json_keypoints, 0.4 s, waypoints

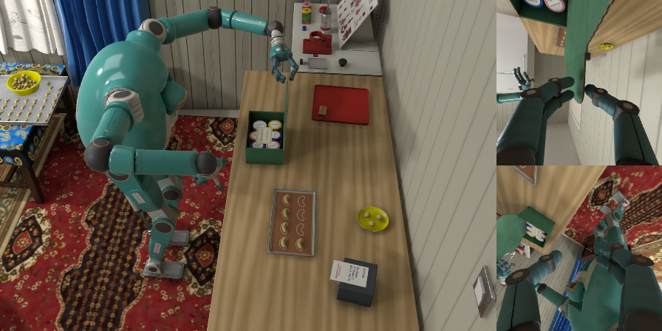R 335 -381 252, -3 61 -79, -79 -50 -35, 52, tips 0 -35 146, 12 34 147, -12 34 147. L 582 119 281, 23 -91 -36, 97 25 -2, 15, tips 0 17 145, 12 -16 147, -12 -15 147. Base. Camera 534 -1634 1573, -4 70 -71, 100 6 0
{"right": {"points": [338.8, -454.0, 347.2, 363.8, -362.8, 265.1, 306.8, -398.4, 239.6], "thumb": [0.0, -35.1, 145.7], "index": [11.5, 33.8, 146.8], "middle": [-11.5, 33.8, 146.8]}, "left": {"points": [554.6, 227.5, 323.5, 599.4, 123.3, 280.6, 565.5, 114.4, 281.2], "thumb": [0.0, 16.8, 145.5], "index": [11.5, -15.5, 146.7], "middle": [-11.5, -15.3, 146.9]}, "base": [0.0, 0.0, 0.000]}

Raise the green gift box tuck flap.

{"right": {"points": [338.6, -454.2, 347.5, 363.7, -362.9, 265.4, 306.5, -398.7, 239.8], "thumb": [0.0, -35.4, 145.8], "index": [11.5, 34.4, 146.7], "middle": [-11.5, 34.4, 146.7]}, "left": {"points": [554.6, 227.6, 323.5, 592.2, 121.4, 280.7, 572.6, 116.3, 281.1], "thumb": [0.0, 9.2, 145.5], "index": [11.5, -7.9, 146.7], "middle": [-11.5, -6.2, 146.9]}, "base": [0.1, 0.2, 0.000]}
